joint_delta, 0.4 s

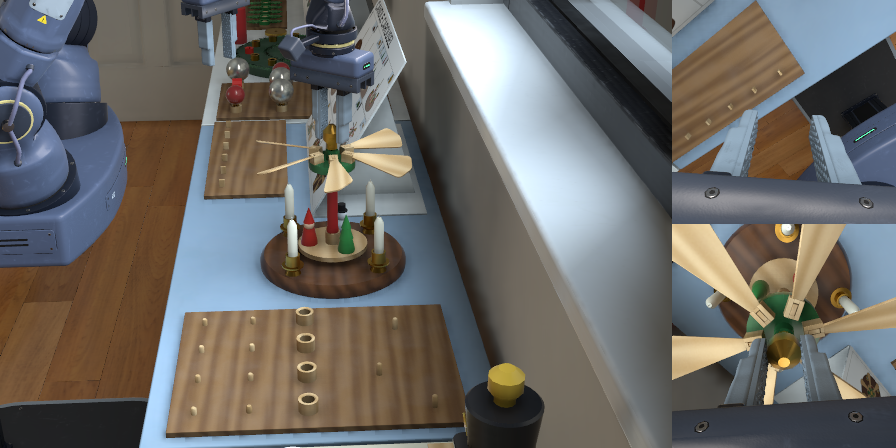R joints -22 35 -14 87 -13 63 141, 509 -152 213, 0 0 -100, -81 58 1, 25. L joints -27 12 1 117 -20 63 -1, 338 110 252, 0 0 -100, -65 -76 0, 40. Torso joints 505. Base. Camera 442 -1518 743, 5 90 -44, 100 -6 -1

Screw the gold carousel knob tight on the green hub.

R492498492505501494529510 B500500500
